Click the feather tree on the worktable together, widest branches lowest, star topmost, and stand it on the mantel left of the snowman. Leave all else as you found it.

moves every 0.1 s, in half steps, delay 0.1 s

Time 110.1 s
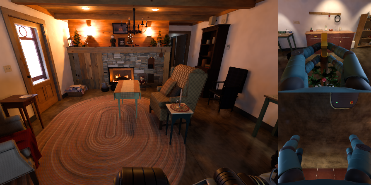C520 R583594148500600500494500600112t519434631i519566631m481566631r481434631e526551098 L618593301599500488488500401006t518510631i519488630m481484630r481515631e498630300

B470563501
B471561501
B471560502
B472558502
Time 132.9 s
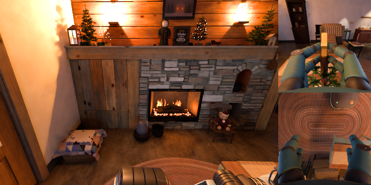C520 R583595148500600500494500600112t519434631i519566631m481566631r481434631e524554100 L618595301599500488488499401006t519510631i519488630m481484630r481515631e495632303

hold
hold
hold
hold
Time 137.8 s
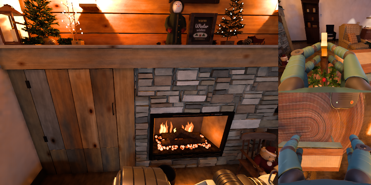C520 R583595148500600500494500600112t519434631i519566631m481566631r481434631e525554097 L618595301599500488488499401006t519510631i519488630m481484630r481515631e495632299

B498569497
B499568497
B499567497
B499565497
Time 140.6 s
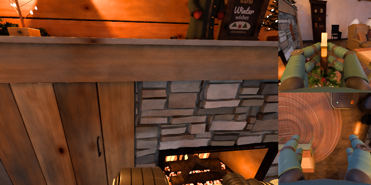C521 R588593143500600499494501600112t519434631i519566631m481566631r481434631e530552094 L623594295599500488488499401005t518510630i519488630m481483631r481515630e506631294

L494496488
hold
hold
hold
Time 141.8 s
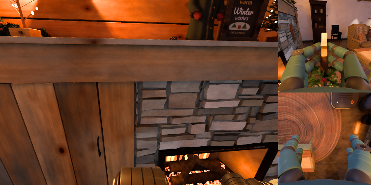C521 R588593143500600500494500600112t519434631i519566631m481566631r481434631e531552096 L623593296599500488488500401006t518510630i519488630m481484631r481515630e506631295

hold
L504502496
R504496498 L504496496
R504486498e498478500 L504484496e470476522
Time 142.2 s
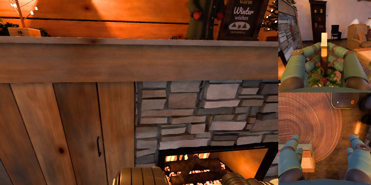C521 R588594142500600499494501600112t519434631i519566631m481566631r481434631e530553095 L623593295599500487487500401005t518510630i519488630m481484631r481515630e506631295

R506470498e498460500 L504470498e468460522
R506456498e498446500 L504456498e468446522
R506446498e498442500 L504446498e472444522
R504442498e498442500 L504440498e474444524
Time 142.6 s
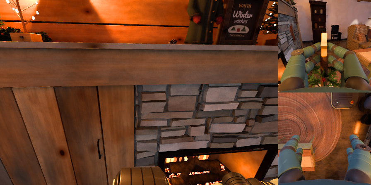C521 R588593142500600499494501600112t519434631i519566631m481566631r481434631e530554096 L623592295599500487487500401005t518510630i519488630m481484631r481515630e507632295

R504446498e498442500 L504446498e472444524
R506450498e498444500 L504452498e470444522
R506452500e498444500 L504454498e468444522
R506454500e498446500 L504454498e468444522
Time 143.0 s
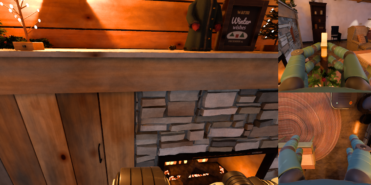C521 R588592142500600499494501600112t519434631i519566631m481566631r481434631e531553096 L623591295599500487487500401005t518510630i519488630m481484631r481515630e508632295

R504454498e496446500 L504454498e468444524
R506454498e496446500 L504454498e466446524
R506456498e496448500 L504456496e466446522
R506456498e498448500 L506456496e466446522
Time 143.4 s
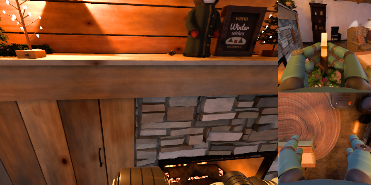C521 R588592142500600499494501600112t519434631i519566631m481566631r481434631e531553095 L623591295599500487487500401005t518510630i519488630m481484631r481515630e508632295

R506456498e496446500 L506456498e466444522
R506454498e496444500 L506454498e464444525
R506458500e496446500 L504460498e460444525
R504468500e496452498 L504470498e456448525
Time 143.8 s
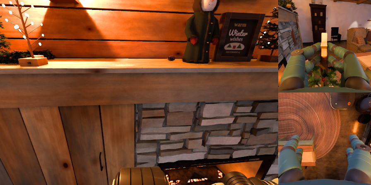C521 R589592142500600499494501600112t519434631i519566631m481566631r481434631e531553095 L624591295599500487487500401005t518510630i519488630m481484631r481515630e508632294

L504486498e458464525
R506494498
hold
hold
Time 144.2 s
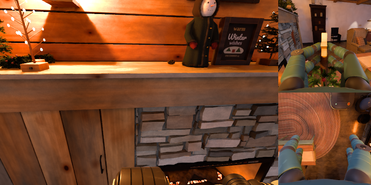C521 R589594142500600499494501600112t519434631i519566631m481566631r481434631e531553095 L624593295599500487487500401005t518510630i519488630m481484631r481515630e507631294

hold
hold
hold
hold
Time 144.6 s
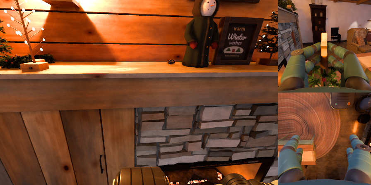C521 R589594142500600499494501600112t519434631i519566631m481566631r481434631e531552095 L624593295599500487487500401005t518510630i519488630m481484631r481515630e507631294

hold
L496488516
L487472536500502500500
L475452560t500485493i501526484m501526487r501476488
L467438574500504500500
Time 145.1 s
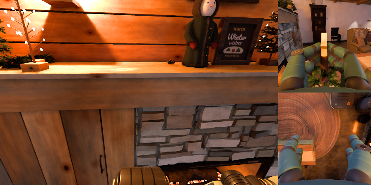C521 R589594142500600499494501600112t519434631i519566631m481566631r481434631e531553095 L622591298599500487487500401005t518510630i519488630m481484631r481515630e507630298

L461426585e449454595
L459416585500502500500e453452585
L459412583500502500500e459452573
L459408579
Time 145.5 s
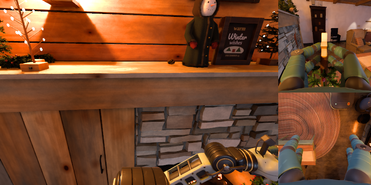C521 R589594142500600499494501600112t519434631i519566631m481566631r481434631e531553095 L615578313599500485485499401005t518510630i519488630m481484631r481515630e504624312

L459404577
L457402575500498500500
L457400573500496500500
L457396569
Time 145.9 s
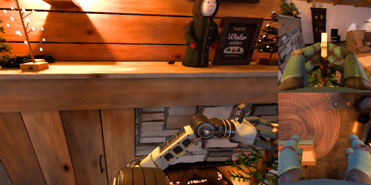C521 R589594141500600499494501600112t519434631i519566631m481566631r481434631e531553095 L606561328599500484484500401005t518510630i519488630m481484631r481515630e502614325

L459392563500494498500
L461388559500492498500
L461386551500490500500
L461382545500490500500
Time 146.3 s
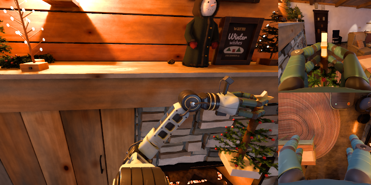C521 R589594141500600499494501600112t519434631i519566631m481566631r481434631e531553095 L597542340599500487487500401005t518510630i519488630m481484631r481515630e504604334

L461378539500488500500
L460374533500488498500
L462372525500486498500
L464372517500484498500
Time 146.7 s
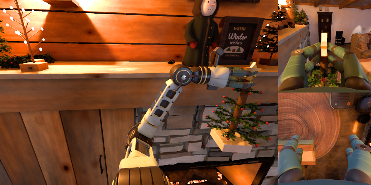C521 R588594141500600499494501600112t519434631i519566631m481566631r481434631e530553094 L589521349600500493493500400005t518510630i519488630m481484631r481515630e505588342

L464370511500482500500
L464368507500482498500
L466368502500482498500
L466368502500480498500
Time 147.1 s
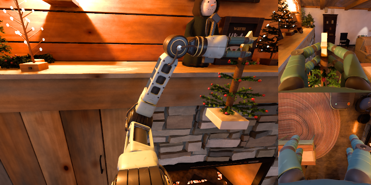C521 R588594141500600499494501600112t519434631i519566631m481566631r481434631e530553094 L581498352600500502502500400005t518510630i519488630m481484631r481515630e504568346

L462370507500478498500
L456374513500476498500
L446382525500472498500
L437394539502466498500e486426474
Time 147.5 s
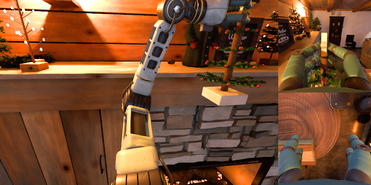C521 R589594141500600499494501600112t519434631i519566631m481566631r481434631e531553094 L574475354599500514514499401005t518510630i519488630m481484631r481515630e502546344

L427412555502462498500e480444474
L421434569500458500500e478460478
L415458581500454500500
L411476589500452500500
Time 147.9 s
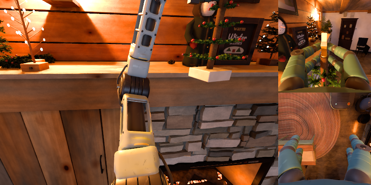C521 R589594141500600499494501600112t519434631i519566631m481566631r481434631e531553095 L561458364594500534534500406005t518510630i519488630m481484631r481515631e500532338

L413494593502452500500
L413502593502452500500
L415508593500454500500
L415510593500454500500
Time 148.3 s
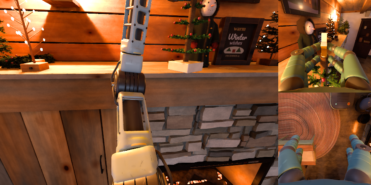C521 R589594141500600499494501600112t519434631i519566631m481566631r481434631e531553095 L544455381581500559559500419005t518510630i519488630m481484631r481515631e497530336

L415510593500452500500
L415510593502452500500
L415508593502452502500e486502496
L417510591500454502500e492496494
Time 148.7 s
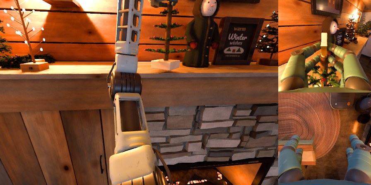C521 R589594141500600499494501600112t519434631i519566631m481566631r481434631e531553095 L527457399562500579579499438005t518510630i519488630m481484631r481515630e494530336

L425510585500456502500
L433510575500460500500
L447510559502468500500
L461510541502476502500
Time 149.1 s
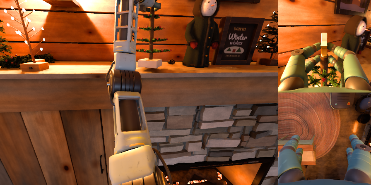C521 R589594141500600499494501600112t519434631i519566631m481566631r481434631e531553094 L512457416540500592592499460005t518510630i519488630m481484631r481515631e494528335

L480508520502484502500
L494506504
hold
hold
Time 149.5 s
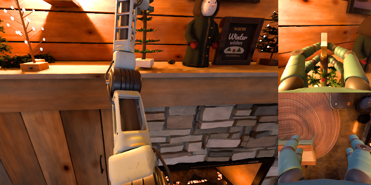C521 R589594141500600499494501600112t519434631i519566631m481566631r481434631e531553094 L506458422529500596596500471005t518510630i519488630m481484631r481515630e494527334

hold
hold
hold
L508504488
